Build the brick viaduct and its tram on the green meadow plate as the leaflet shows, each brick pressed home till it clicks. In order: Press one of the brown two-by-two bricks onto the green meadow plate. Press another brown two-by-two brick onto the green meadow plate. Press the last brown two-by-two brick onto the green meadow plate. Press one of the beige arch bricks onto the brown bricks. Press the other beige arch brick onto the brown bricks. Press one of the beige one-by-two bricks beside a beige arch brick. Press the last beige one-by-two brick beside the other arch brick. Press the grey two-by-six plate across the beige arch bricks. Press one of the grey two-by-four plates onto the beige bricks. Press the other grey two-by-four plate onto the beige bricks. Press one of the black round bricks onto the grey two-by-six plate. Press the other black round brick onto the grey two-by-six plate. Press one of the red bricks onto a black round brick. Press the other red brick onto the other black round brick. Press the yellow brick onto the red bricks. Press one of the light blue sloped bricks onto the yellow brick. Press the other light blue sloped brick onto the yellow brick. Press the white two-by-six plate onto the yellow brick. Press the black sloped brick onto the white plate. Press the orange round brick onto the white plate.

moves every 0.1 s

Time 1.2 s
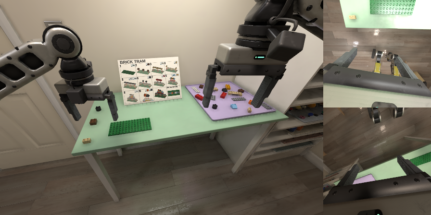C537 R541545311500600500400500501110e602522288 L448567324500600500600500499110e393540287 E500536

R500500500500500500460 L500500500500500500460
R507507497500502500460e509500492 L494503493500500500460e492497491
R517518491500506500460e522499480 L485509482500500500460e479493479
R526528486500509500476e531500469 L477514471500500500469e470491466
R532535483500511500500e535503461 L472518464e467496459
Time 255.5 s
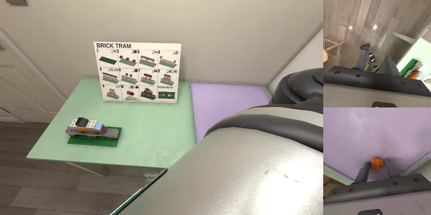C553 R630632308500600500565500576046e616521264 L383577220500600500486500599046e400524149 E463553

R500505500
hold
hold
hold
R500499500500500500460
R500500500500500500460
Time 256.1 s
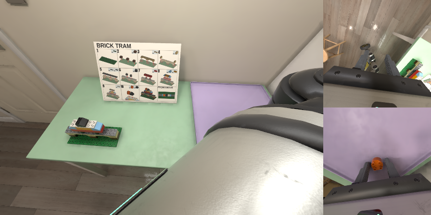C553 R630633309500600500565500576031e616522265 L383577220500600500486500599046e400524149 E463553

R500500500500500500460
R500500500500500500490
R500492500500500500490
R499477500500500500490e498487490
R489469503500499500500e496479489
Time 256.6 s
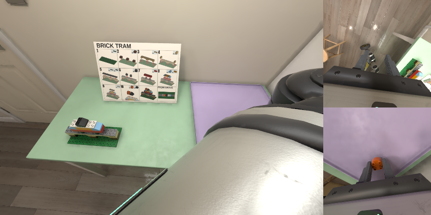C553 R629626309500600500564500576030e616519263 L383577220500600500486500599046e400524149 E463553

R472472508500497500500e495476499
R457479514500496500500e496480507
R451486516500496500500e497486513
R449491516500496500500e498491518
R449493516500496500500e499496519
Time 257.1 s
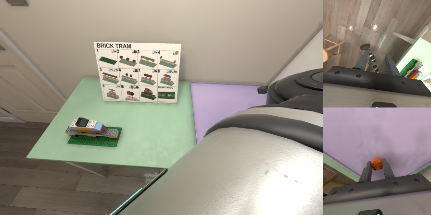C553 R605617316501600500559499581030e614509267 L383577220500600500486500599046e400524149 E463553

R449492516500496501500e499500520
R449492515500496501500e499504522
R449492516500495500500e500508524
R449492516500495500500e499512527
R449492516500496500500e498515530
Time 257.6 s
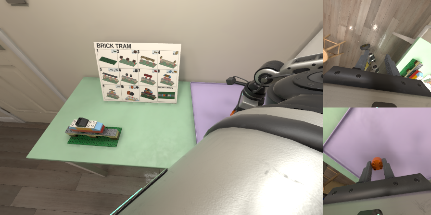C553 R577613325500600500551500586030e614512280 L383577220500600500486500599046e400524149 E463553

R449492515500496500500e496518533
R449492515500496501500
R448492514500496501500
R448492512500496500500
R448492510500496500500
